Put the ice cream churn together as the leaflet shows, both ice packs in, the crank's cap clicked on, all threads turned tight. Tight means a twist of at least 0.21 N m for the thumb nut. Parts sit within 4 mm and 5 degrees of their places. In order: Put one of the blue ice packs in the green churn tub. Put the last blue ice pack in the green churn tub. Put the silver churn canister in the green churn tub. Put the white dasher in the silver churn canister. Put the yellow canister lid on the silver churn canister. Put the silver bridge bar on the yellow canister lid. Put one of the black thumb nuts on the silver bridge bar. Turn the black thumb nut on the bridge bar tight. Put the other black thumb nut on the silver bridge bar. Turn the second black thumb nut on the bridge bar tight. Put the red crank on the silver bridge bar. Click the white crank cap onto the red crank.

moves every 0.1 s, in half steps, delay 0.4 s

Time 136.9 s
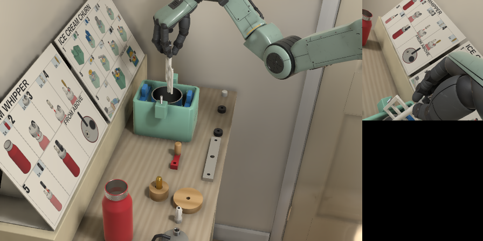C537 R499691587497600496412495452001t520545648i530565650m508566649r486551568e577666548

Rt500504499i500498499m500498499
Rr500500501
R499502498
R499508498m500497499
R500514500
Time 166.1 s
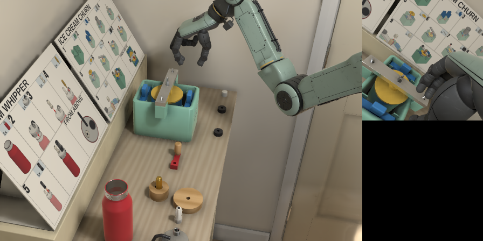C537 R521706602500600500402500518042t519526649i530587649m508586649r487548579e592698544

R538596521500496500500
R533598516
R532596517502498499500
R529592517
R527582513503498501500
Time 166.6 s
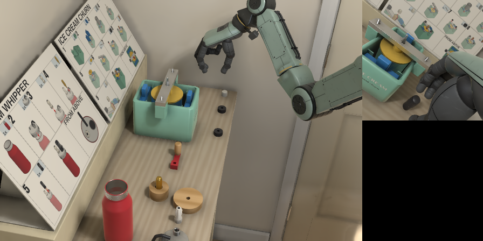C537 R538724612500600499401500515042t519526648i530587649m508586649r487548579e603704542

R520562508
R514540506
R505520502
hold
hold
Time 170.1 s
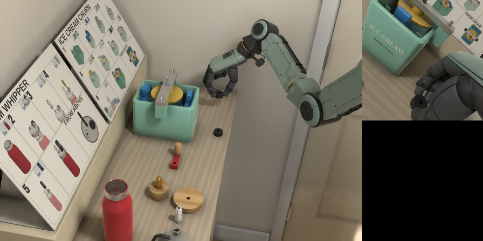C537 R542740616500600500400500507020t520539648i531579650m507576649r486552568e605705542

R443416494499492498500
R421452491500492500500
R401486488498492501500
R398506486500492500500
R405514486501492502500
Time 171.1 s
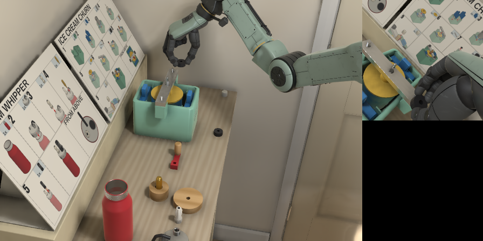C537 R505713611501600499400501491020t520539648i531579650m507576649r486552568e582683553

hold
R500506500502500504500
R500512500501500506500
R502514499
R502512499501500502500
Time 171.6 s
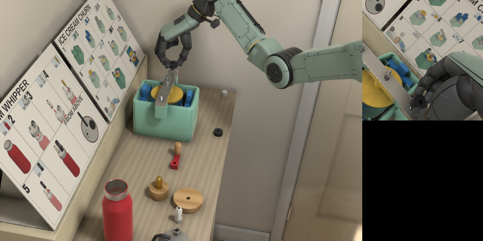C537 R502714611500600499400500490020t520539648i531579650m507576649r486552568e581682553

R500512500
R499514498
hold
R500502500
hold
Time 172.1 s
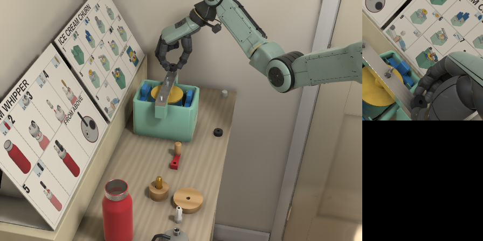C537 R502717611497600500401497490020t520539648i531579650m507576649r486552568e582685552

hold
R497502499500506500500
R497502499500512500500
R495500498500514500500
R495502498500516500500
R495500498500530500500
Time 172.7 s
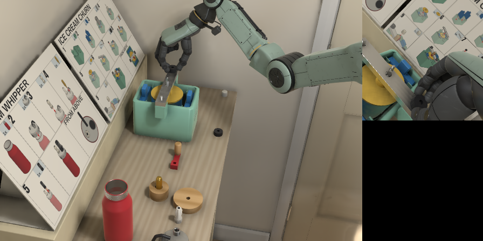C537 R502718611497600500400497492020t520538648i531578650m507576649r486552568e582685551

R496500500500548500500
R496500500500562500500
R496500500501570502500
R496500500501574502500
R496500500500576500500
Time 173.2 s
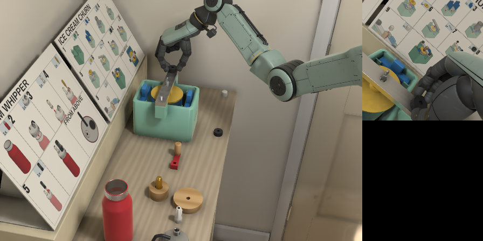C537 R502718611498600501402498518020t519538648i531578650m507576649r486552568e583691546

R496500502502576499500
R496500502503574501500
R496500502502576499500
R497500504502576499500
R497500504502578499500
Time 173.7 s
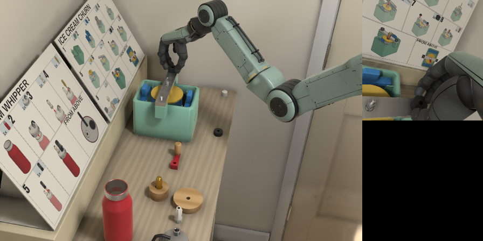C537 R502718610498600501436498577020t519537648i531577650m507575649r486552568e581698534

R497500504502580499500
R498500505502578499500
R500500504502576499500m501494498
R500500504501570497500t501508498i499497499m500497499
R500500504499562498500t501500500i500501500m499500500
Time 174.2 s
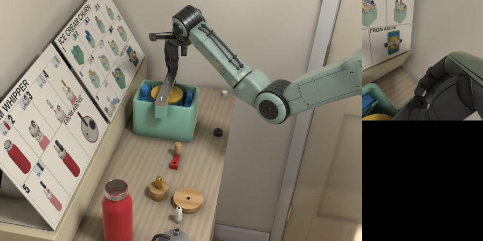C537 R501718610499600502503498600020t519537648i531577650m507575649r486552568e570693530

R502500504500542500500t501500500m499501500
R502500504502518499500t501500500i500501500m500501500
Rt501500500i500501500m500502500
Rt501500500i500502500m500502500
Rt501497499i500504500m500504500
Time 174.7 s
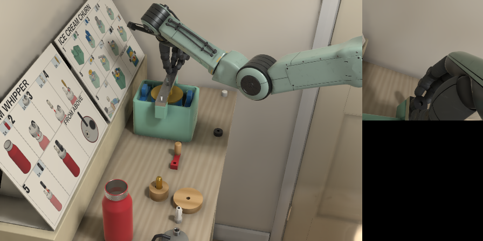C537 R501718610501600502558498582023t518535648i531578650m507576649r486552568e557676534

Ri500503500
R501500502
R500498500500486500500
R500498500500464500500
R502502499500446500500t500501500
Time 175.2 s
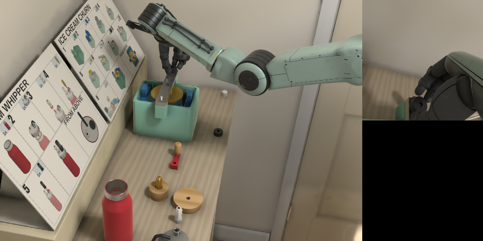C537 R501718611501600503559497580030t518532648i531581650m507580649r486552568e557675534

R502502499500434500500t500499501m500501500r500498505
R500500500500428500500m501502500r500499506
R500500500500426500500r500499506
R502500499500424500500r500499506
R500500500501424502500t501500500i500501500r500498505
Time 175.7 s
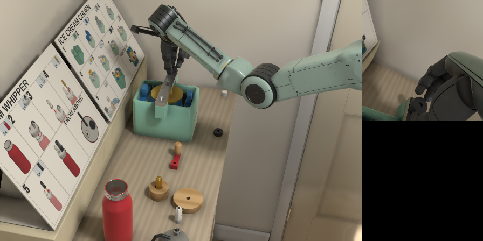C537 R501718611501600503525497597031t519531648i531582650m507581649r486551569e565687531

R500500500499424503500r500499504
R500500500498426501500
R500500500498426501500r500500501
R500502500498426501500r500500501
R501500502498428501500
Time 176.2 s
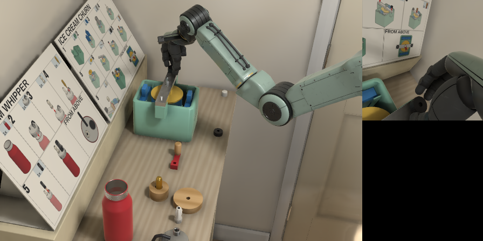C537 R501718611499600503454497589033t519530649i531582650m508583649r487548578e578698532

R501500502498426501500
R501500502498424501500i500501500m500501500
R500500500498426501500t500503500i500497500m500497500
R500498500496426502500t500504500i500496500
R500498500496430500500t500504500m500496500
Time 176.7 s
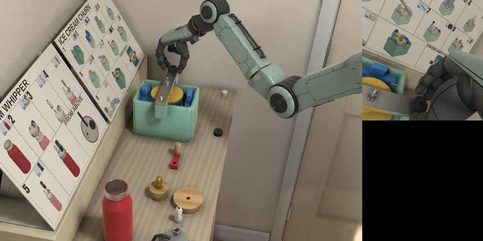C537 R501718611498600503408497538034t519530648i531583650m508583649r486549580e583695541

R500498500497438499500t500499500i500496500m500496500
R500498500498462501500i500496500
R500498500498508501500t499500500i500501500m500501500
R501500497500544500500t500507499i500499500m500499500r500500499
R501500497500564500500t501514497i499496499m500496499r500500496
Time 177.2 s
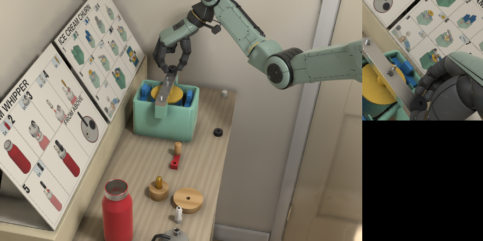C537 R501718611498600500404498472027t520533649i531579650m508579649r486549580e580678555

R501500497500570500500t502519495i499492498m499492498
R499500498500572500500r500500496
R497500499500576500500t503517495i499491497m500493497r500500497
R496498497500576500500t503517495r500500497
R497498499503574501500m500494498r500501497
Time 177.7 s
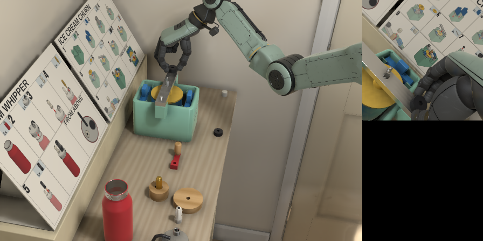C537 R502718611497600501400497509021t518536648i531577650m508576649r487549576e583689548

R496498500502576499500r500501497
R496498500502576499500r500501497
R496498502502576499500
R496498502502576499500t504518495r500501497
R496498502502576499500
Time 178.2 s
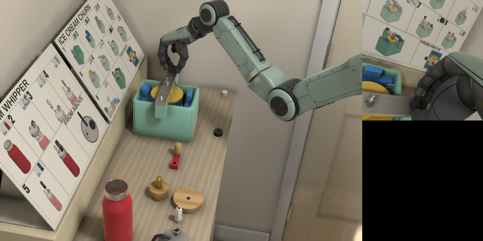C537 R502718610498600502431497572020t518537648i531576649m508575649r486550572e581698535

R496498502502578499500
R497498504502580499500
R497498504502580499500t503516495i499493498m500495498r500501499
R497498504502572499500t501508498i499497499m500498499r500501500
R499498503500562500500t501500500i500501500m500501500r500500501
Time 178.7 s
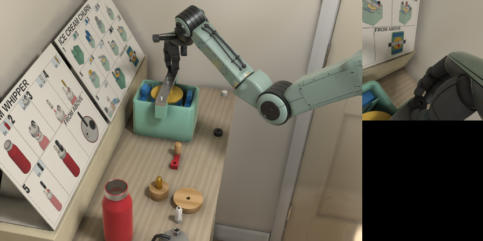C537 R502719610499600502496498600020t518536648i531576649m508574649r486551568e571694530

R499498503500540500500t501500500r500499501
R500498504501516497500t501500500i500501500m500501500r500499500
R501498502t501500500i500501500m500501500
Rt502500500i500503500m500502500
Rt502497500i500504500m500504500
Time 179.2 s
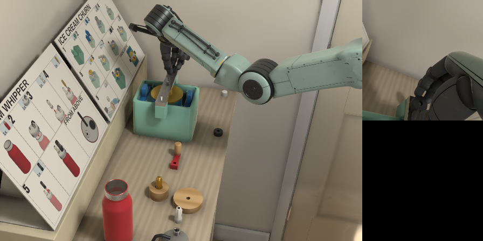C537 R501719610500600503553498585023t517534648i531577649m508575649r486551568e559679533

Ri500502500
Rt502498499
R500500500500484500500t500500499
R500500500500460500500
R502502499500440500500
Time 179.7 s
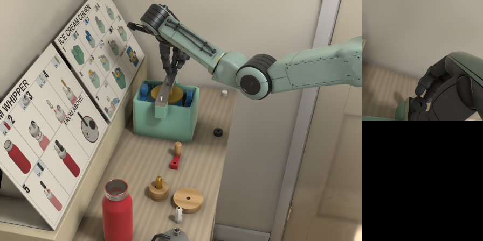C537 R502718611501600503554497584030t518531649i531580649m508579649r486551568e558678534

R502500499500428500500t500500501i500501500m500502500r500499505
R500500500500424500500t501499501i500502501m500502501r500498507
R500500500500422500500m500502501r500498509
R500500500498422501500r500499507
R500500500499424503500i500501500m500501500
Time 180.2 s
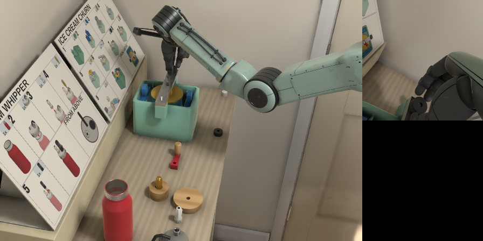C537 R501718611501600503515497599031t518530648i531580649m508580649r487550569e567690531

R500500500499426503500r500500502
R502500499498426501500r500500501
R503502501498426501500
R501502502498426501500
R499500503498426501500
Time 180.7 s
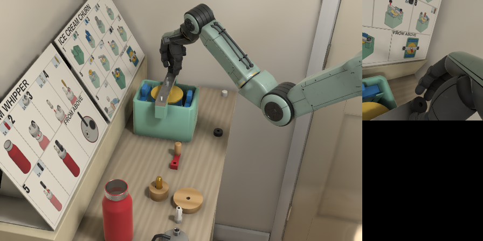C537 R501718611499600503445497584034t519530649i531582650m508583650r487548579e579698533

R498498501498426501500
R500500500498426501500t500503500i500497500m500497500
R500500500498426501500t500505500i500495500m500495500
R502498499498430501500i500495500
R502498499498436501500t500504500i500495500m500495500
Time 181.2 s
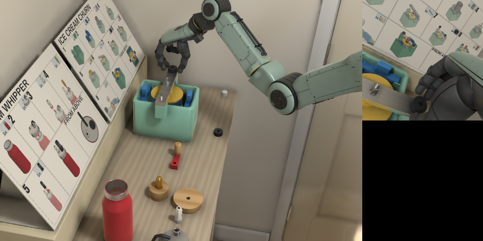C537 R501718611498600502404498528034t519529649i531583650m508583650r487548579e583693544

R500498500497452499500t500502499i500499499m500500499
R498498501497496499500t501508498i499497499m500498499r500501498
R500498500498538501500t501515496i499494498m500495498r500500496
R501500497498562501500t501517495i499493498m500493498
R498500496500570500500t502517496i499491498m500493498r500500497
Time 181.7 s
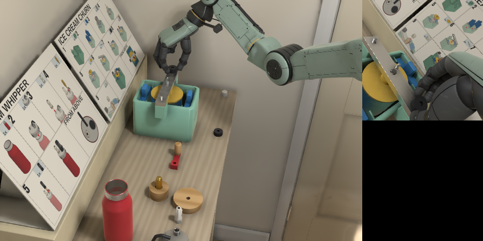C537 R501719611497600500406498467024t520534649i531577650m508577650r487548579e579677556

R498500496500574500500i499490498r500500497
R496500497500576500500t504517496r500500497
R496500497500576500500r500501497
R497500499501576502500t504515496i499493498m500495498r500501497
R497500499502576499500t504513496i499494498m500496498r500501497
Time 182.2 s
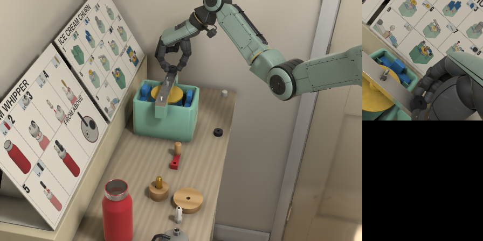C537 R502718611497600501402497520020t518536648i531576650m508575649r487549574e583692545

R497500499502576499500t503512497m500497499r500501497
R496500500502576499500t503511497i499495498
R496500500500576500500r500501498
R496500500500576500500t503513496i499494498r500502498
R496500500502578499500t504515496m499496498
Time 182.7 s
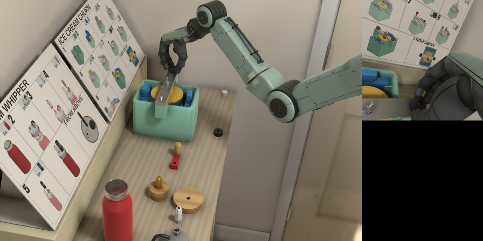C537 R502718611498600502440497580020t519535648i531575650m508574649r486550570e580699534

R496500502502580499500t504516496i498493498
R496498502502580499500t504518495i498492498m499495498
R496498502502574499500t502509498i499496499m500498499
R497498504502564499500t500499500i501500500m501500500
R499498503501546497500m501501500
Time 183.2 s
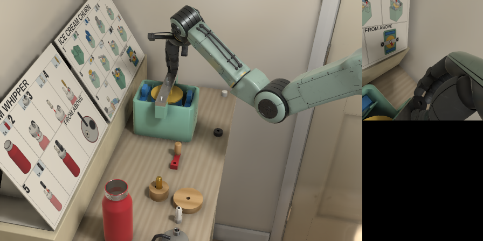C537 R502719610499600502508498600020t519535648i531575649m508574648r486552567e569692530

R499498503501522497500t501499500i501501500
Ri500502500m500501500
Rt501500500m500502500
Rt502497500i500504500m500505500
Rm500504500
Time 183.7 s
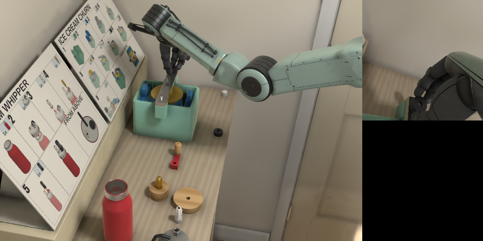C537 R502718611501600503554497584024t517533648i531576650m508575649r486552567e558678534

Rm500502500
R500500500500488500500i500502500m500502500r500499503
R500500500500466500500m500502501r500498506
R502502499498444501500m500502501r500499506
R502500499500430500500i499501500m500502501r500499506
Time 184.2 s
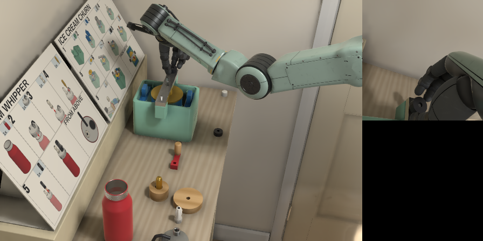C537 R501718611502600503554497584031t519530648i531580650m508580649r486552567e558677534

R502500499500424500500r500499506
R500500500500422500500r500498505
R500500500501422502500r500499504
R500502500499424503500r500499502
R502502499498426501500
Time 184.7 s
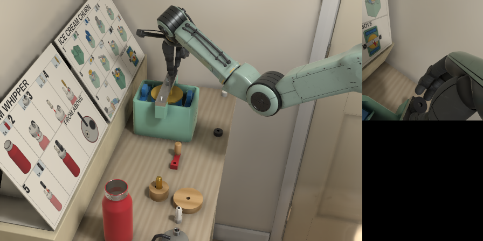C537 R501718611501600503504497600034t519529648i531582650m508582650r487550576e569692530

R503500501498426501500
R501500502498426501500
R500500500499426503500
R500500500499426503500
R501500502498424501500
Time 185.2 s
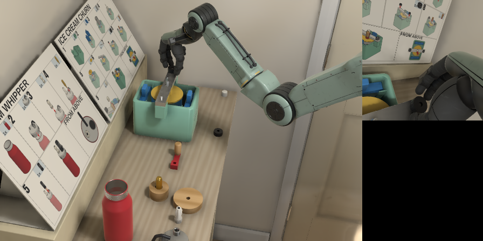C537 R501718610499600503436497577034t519529648i530582650m508583650r487548579e580698534

R501498502498424501500t500501500i500499500m500498500
R500500500498428501500t500504500i500496500m500495500
R500500500497430499500m500495500
R500498500497434499500t500504500i500496500m500495500
R500496500498446501500t500500501i500496500m500496500
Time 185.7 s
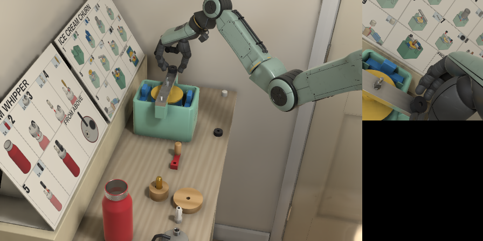C537 R501718611497600502401497516034t519530648i530582650m508582650r487548579e583691546

R500498500498488501500t500501500i500501500m500499500
R500500500498532501500t501507498i500499499m500498498r500500498
R501500497500558500500t501514496i499496498m499495497r500500496
R500498496500568500500t502518495i499493498m499493497
R498498496500572500500r500500496
